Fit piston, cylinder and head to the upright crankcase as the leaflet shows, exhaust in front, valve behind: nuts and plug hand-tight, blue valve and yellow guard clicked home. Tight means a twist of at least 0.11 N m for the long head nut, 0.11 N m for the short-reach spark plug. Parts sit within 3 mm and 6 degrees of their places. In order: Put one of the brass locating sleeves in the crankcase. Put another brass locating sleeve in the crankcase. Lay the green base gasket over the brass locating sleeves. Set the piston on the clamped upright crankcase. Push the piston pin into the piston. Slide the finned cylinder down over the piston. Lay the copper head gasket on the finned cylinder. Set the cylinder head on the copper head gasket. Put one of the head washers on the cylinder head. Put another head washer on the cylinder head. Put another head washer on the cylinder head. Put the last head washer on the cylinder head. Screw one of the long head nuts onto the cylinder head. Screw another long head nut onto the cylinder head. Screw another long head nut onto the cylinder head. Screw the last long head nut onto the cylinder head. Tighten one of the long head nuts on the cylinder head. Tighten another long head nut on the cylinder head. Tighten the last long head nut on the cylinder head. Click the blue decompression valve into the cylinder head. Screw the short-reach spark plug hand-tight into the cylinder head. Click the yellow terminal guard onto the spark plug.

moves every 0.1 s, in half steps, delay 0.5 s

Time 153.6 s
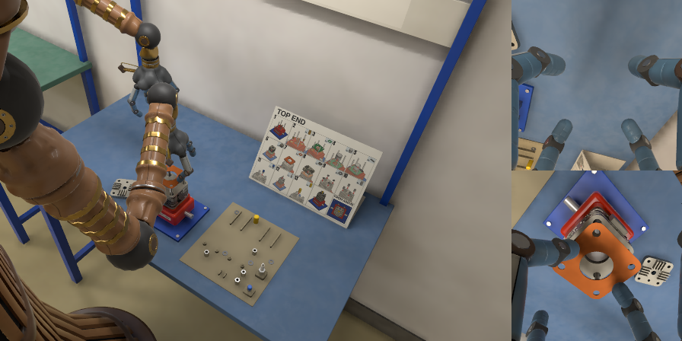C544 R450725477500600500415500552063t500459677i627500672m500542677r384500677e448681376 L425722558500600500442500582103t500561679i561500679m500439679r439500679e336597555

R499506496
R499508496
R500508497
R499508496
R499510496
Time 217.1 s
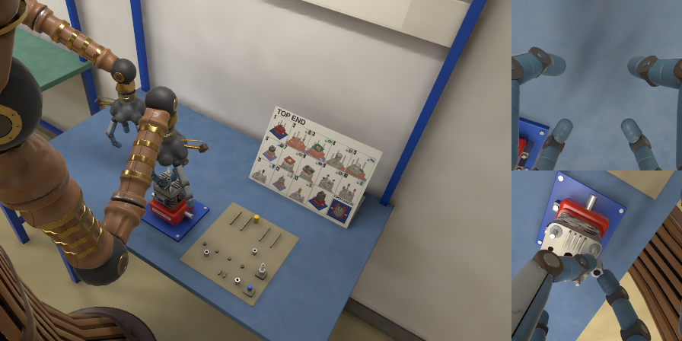C544 R452720466500600500423500436009t500486678i621500675m500514678r384500677e435685369 L406746542500600500437500577101t500560679i561500679m500440679r440500679e318619544

R463520524500480500500
R486532508501492502500
R498522497
hold
hold
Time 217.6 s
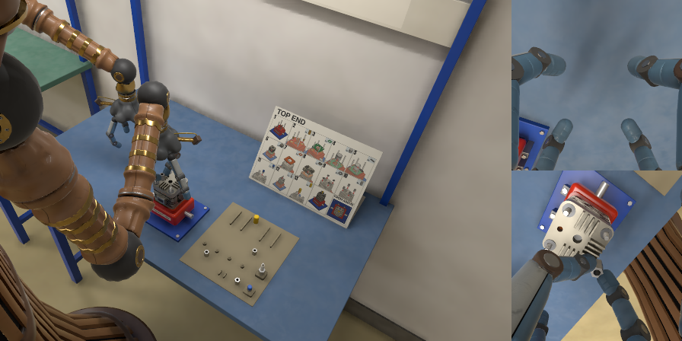C544 R445719471500600500433500426009t500486678i621500675m500514678r384500677e443683372 L406746542500600500437500577101t500560679i561500679m500440679r440500679e318619544

hold
hold
R498500501
hold
R498502497
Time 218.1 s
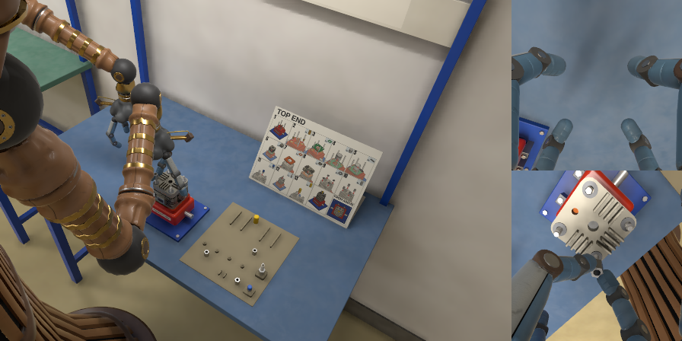C544 R440724474500600500440500420009t500486678i621500675m500514678r384500677e444682374 L406747542500600500437500577101t500560679i561500679m500440679r440500679e318619544

R499504496
R499506496
R499508496
R500508497
R500508497
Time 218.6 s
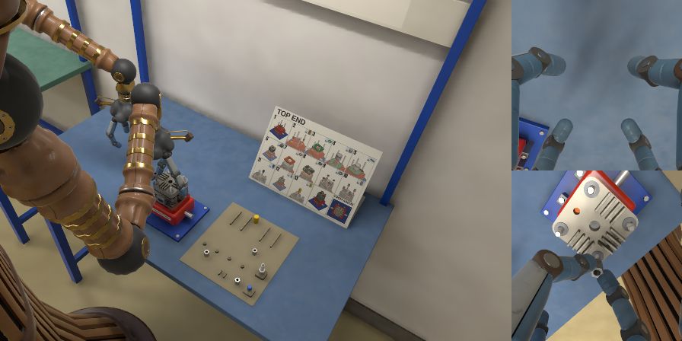C544 R440724475500600500440500420009t500486678i621500675m500514678r384500677e445682374 L406747542500600500437500577101t500560679i561500679m500440679r440500679e318619544

R500506497
R499506496
R502506496
R502506496
R500504497
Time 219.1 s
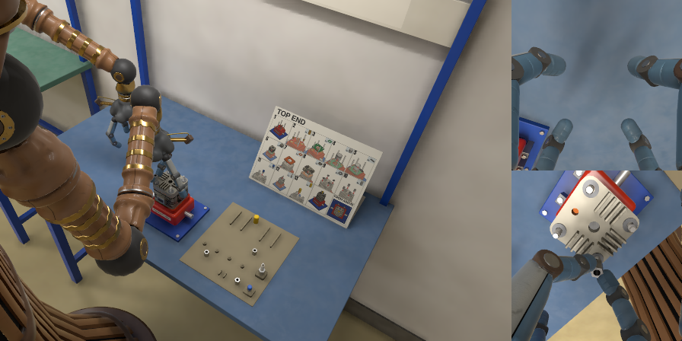C544 R440726475500600500440500420009t500486678i621500675m500514678r384500677e444682373 L406747542500600500437500577101t500560679i561500679m500440679r440500679e318619544

hold
R500498497
hold
hold
hold
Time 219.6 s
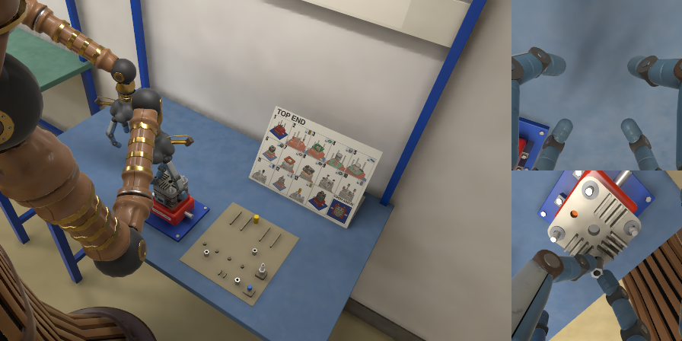C544 R440728475500600500440500420008t500486678i621500675m500515678r384500677e443683373 L406747542500600500437500577101t500560679i561500679m500440679r440500679e318619544

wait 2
R499500496500528500500
R499502496500558500500
R499502496500578500500
R498502494500590500500
R496502495500598500500
R498502497500600500500
